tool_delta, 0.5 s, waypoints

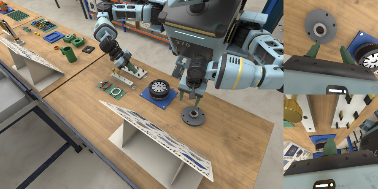R -84 625 691, 63 75 -22, 34 -1 94, 0. L 188 634 465, 0 100 -1, -87 0 49, 66. Base. Camera 1522, -5 77 63, 100 7 0

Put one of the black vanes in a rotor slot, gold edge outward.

R500498500500500500500 L501500501 B468514451
